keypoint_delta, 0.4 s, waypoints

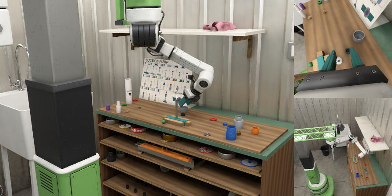R 200 508 1758, -42 71 56, 81 0 59, 44. Base. Camera 607, -1 26 97, 100 3 0

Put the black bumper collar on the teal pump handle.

R484534531513501518522501504 B500500500
